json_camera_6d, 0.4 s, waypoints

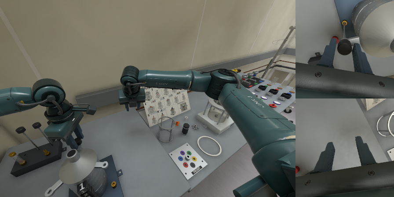R -74 47 555, -7 59 81, 98 -10 15, 42. L -261 157 407, 0 83 56, 2 56 -83, 32. Base. Camera 572, 0 -83 -56
{"right": {"position": [-0.074, 0.047, 0.555], "rotation": [-0.167, -0.803, 0.572, 0.984, -0.097, 0.152], "gripper": 0.042}, "left": {"position": [-0.261, 0.157, 0.407], "rotation": [1.000, -0.009, 0.022, 0.023, 0.558, -0.830], "gripper": 0.032}, "base": [0.000, 0.000, 0.000]}

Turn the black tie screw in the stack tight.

{"right": {"position": [-0.074, 0.047, 0.555], "rotation": [-0.167, -0.798, 0.579, 0.984, -0.095, 0.153], "gripper": 0.042}, "left": {"position": [-0.262, 0.156, 0.406], "rotation": [0.593, -0.450, 0.668, 0.805, 0.334, -0.490], "gripper": 0.032}, "base": [0.000, 0.000, 0.000]}
